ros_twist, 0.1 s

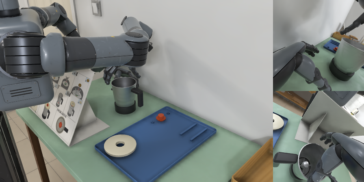R 424 140 154, 0 0 -100, -100 1 0, 96, tips 17 -25 116, 31 120 114, 6 121 115, -19 119 114. L 464 265 54, -28 -79 -55, -92 38 -8, 96, tips 17 13 122, 29 -106 123, 6 -107 125, -13 -40 66. Base. Camera 140 -845 618, 29 84 -45, 94 -35 -4

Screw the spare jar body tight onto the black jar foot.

right_twist: {linear: {x: 0.003, y: -0.007, z: -0.058}, angular: {x: -0.04, y: -0.08, z: 0.27}}
right_gripper: {position: 0.096}
right_thumb: {thumb_x: -0.009, thumb_y: 0.015, thumb_z: 0.010}
right_index: {index_x: 0.000, index_y: -0.010, index_z: -0.005}
right_middle: {middle_x: 0.000, middle_y: 0.002, middle_z: -0.017}
right_ring: {ring_x: 0.000, ring_y: 0.000, ring_z: 0.000}
left_twist: {linear: {x: 0.000, y: 0.000, z: 0.000}, angular: {x: 0.00, y: 0.00, z: 0.00}}
left_gripper: {position: 0.096}
left_thumb: {thumb_x: 0.000, thumb_y: 0.000, thumb_z: 0.000}
left_index: {index_x: 0.000, index_y: 0.000, index_z: 0.000}
left_middle: {middle_x: 0.000, middle_y: 0.000, middle_z: 0.000}
left_ring: {ring_x: 0.000, ring_y: 0.000, ring_z: 0.000}
cmd_vel: {linear: {x: 0.000, y: 0.000}, angular: {z: 0.00}}
